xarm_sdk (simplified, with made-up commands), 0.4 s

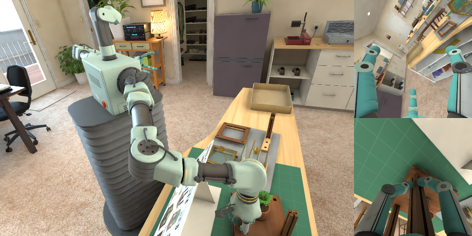R 77 -713 80, 1 -1 -100, 75 66 0, 13, tips 0 -8 146, 17 9 145, -15 7 146. L 418 330 333, 57 -81 -13, -79 -50 -36, 142, tips 0 82 147, 71 -41 147, -71 -41 147. Base. Camera -285 -900 740, 50 69 -52, 78 -62 -7
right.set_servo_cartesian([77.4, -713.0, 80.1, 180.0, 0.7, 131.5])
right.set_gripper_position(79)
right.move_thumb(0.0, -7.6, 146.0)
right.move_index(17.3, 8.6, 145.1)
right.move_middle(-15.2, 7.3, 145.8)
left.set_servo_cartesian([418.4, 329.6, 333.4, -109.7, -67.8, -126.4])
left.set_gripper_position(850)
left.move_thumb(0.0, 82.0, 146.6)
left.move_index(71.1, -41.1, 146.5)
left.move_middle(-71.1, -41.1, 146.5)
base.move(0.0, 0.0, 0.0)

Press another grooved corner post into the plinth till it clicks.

right.set_servo_cartesian([75.6, -712.6, 72.9, 180.1, 0.4, 131.5])
right.set_gripper_position(0)
right.move_thumb(0.0, -7.8, 147.0)
right.move_index(16.4, 8.5, 145.1)
right.move_middle(-15.2, 7.1, 146.8)
left.set_servo_cartesian([418.8, 326.9, 334.5, -110.0, -67.6, -126.2])
base.move(0.3, -0.1, 0.0)
